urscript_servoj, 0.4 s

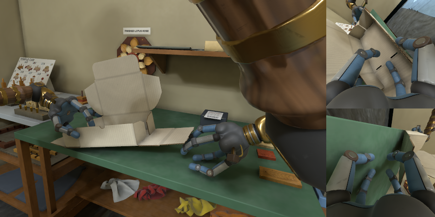R joints 61 43 -76 60 101 -85 -59, 663 -292 42, -2 85 -53, 67 40 62, 56, tips 0 -37 179, 38 0 179, 0 38 179, -38 0 179. L joints 59 23 -66 79 89 -84 0, 630 102 71, 1 -93 -37, -100 0 -2, 148, tips 0 69 180, 15 0 178, -2 -99 179, -39 -1 178. Torso joints 414. Base. Camera 81 -422 360, 89 37 -27, 39 -92 4
servoj([1.0599, 0.7575, -1.3283, 1.0518, 1.7711, -1.4844, -1.0304]) # right
rq_move(182) # right
set_thumb([0.000, -0.037, 0.179]) # right
set_index([0.038, 0.000, 0.179]) # right
set_middle([0.000, 0.038, 0.179]) # right
set_ring([-0.038, 0.000, 0.179]) # right
servoj([1.0211, 0.4069, -1.1504, 1.3716, 1.5575, -1.4701, -0.0066]) # left
rq_move(62) # left
set_thumb([0.000, 0.069, 0.180]) # left
set_index([0.015, 0.000, 0.178]) # left
set_middle([-0.002, -0.099, 0.179]) # left
set_ring([-0.039, -0.001, 0.178]) # left
set_torso([0.414])
set_base([0.000, 0.000, 0.0000])

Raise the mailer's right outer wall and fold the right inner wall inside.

servoj([1.0748, 0.7330, -1.3498, 1.1466, 1.7508, -1.4486, -0.9563]) # right
set_thumb([0.000, -0.038, 0.179]) # right
set_index([0.039, 0.000, 0.179]) # right
servoj([1.0308, 0.4324, -1.2521, 1.4875, 1.3564, -1.4164, 0.1563]) # left
rq_move(80) # left
set_thumb([0.000, 0.059, 0.179]) # left
set_index([0.014, 0.000, 0.178]) # left
set_middle([0.000, -0.083, 0.182]) # left
set_ring([-0.054, -0.004, 0.181]) # left
set_torso([0.413])
set_base([0.000, 0.000, -0.0002])
